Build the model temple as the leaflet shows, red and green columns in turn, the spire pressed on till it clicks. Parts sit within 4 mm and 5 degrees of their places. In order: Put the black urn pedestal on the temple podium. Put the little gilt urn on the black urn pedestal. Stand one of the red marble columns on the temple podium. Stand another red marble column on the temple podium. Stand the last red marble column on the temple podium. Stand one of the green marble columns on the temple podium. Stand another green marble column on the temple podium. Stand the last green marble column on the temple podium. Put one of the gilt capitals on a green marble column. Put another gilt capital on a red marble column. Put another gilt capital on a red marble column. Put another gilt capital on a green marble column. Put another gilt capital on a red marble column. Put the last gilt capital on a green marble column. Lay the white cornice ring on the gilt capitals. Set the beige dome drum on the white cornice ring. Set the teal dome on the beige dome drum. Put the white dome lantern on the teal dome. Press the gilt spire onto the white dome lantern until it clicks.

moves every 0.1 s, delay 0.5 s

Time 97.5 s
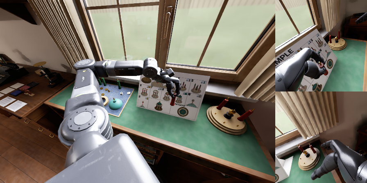C542 R650595279453560565583504556096t515488623i521606624m504606625r487607622l472604602e610574167 L550594341525591468415505448010t514467624i523444625m506440625r490457556l478458551e435555350 E554541

L555506479501509500500e561504494
L556507480501509500500
L555510481502509500500
L555512482502509500500
L551514486501508500500
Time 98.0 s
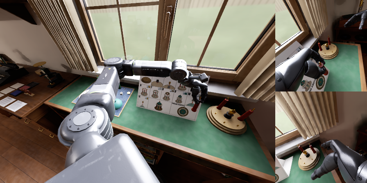C542 R650595278453560565583504556096t515488623i521606624m504606625r487607622l472604602e610574167 L578595329518592466407505462010t514467624i523444625m506440625r490457556l478458551e467556357 E554541

L547515489501507499500i499505498m500512494
L538515495501504499500
L529516499
L519516506
L512516509
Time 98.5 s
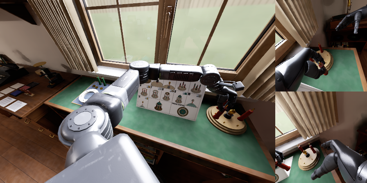C542 R650595278453560565583504556096t515488623i521606624m504606625r487607622l472604602e610574167 L607601319511593465402503478010t514467624i523444625m506440625r490457556l478458551e497560350 E554541

L505509508
L501502503
hold
hold
hold
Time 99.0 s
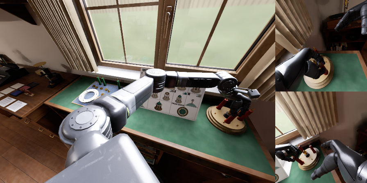C542 R650595278453560565583504556096t515488623i521606624m504606625r487607622l472604602e610574167 L623610318509593465401503484010t514467624i523444625m507440625r490457556l478458551e515565339 E554541

hold
hold
L497498501e498495502
L496498501e499496502
hold
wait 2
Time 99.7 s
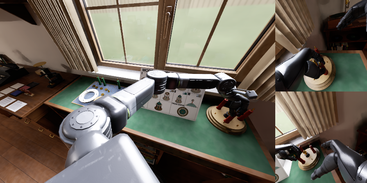C542 R650595278453560565583504556096t515488623i521606624m504606625r487607622l472604602e610574167 L624611319510593465402504483010t514467624i523444625m507440625r490457556l478458551e517567338 E554541

hold
hold
hold
L499500501501500501500t501485495i499504498m499513493
L499502501
L499505500501500501500
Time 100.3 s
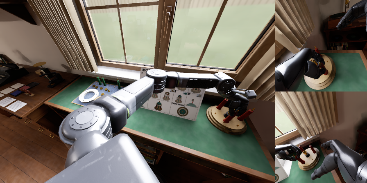C542 R650595278453560565583504556096t515488623i521606624m504606625r487607622l472604602e610574167 L624611319510593465402504483010t514467624i523444625m507440625r490457556l478458551e516565339 E554541

L499508499
L499509500
L498509500
L498505500
hold
hold
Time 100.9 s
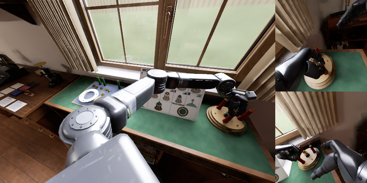C542 R650595278453560565583504556096t515488623i521606624m504606625r487607622l472604602e610574167 L624613319508594467401503483010t515468624i523444624m507441624r490457556l478458551e517566338 E554541

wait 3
Lt499492498i500502500m499506498
L499498500t499500500i500501500m500501500
Lt500501500i500499500m500499500
Lt500502500i500498500m501499500
Lt500502500i500497500m500498500
L498497500t500502500i500497500m500497500
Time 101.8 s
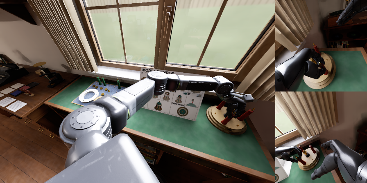C542 R650595278453560565583504556096t515488623i521606624m504606625r487607622l472604602e610574167 L624616319508594467401503483010t516468624i523444624m507441624r490457556l478458551e517568338 E554541

L498488500t500506500i500491500m500492500r500502504l500501503
L499479500t500504500i500491500
L499474500m500496500r500502507l501502506
L498477500i500496500r500500504l500501503
L498485500r500500504l500500503
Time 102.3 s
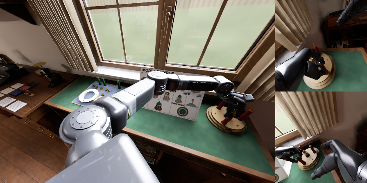C542 R650595278453560565583504556096t515488623i521606624m504606625r487607622l472604602e610574167 L624616319508594467401503483016t515471624i524442625m507438625r490457556l478458551e517568338 E554541

Lr500500502l500500502
Lr500500502
Lr500500502
Ll501500501
L498492501t500505500i500495500m500495500r500501501
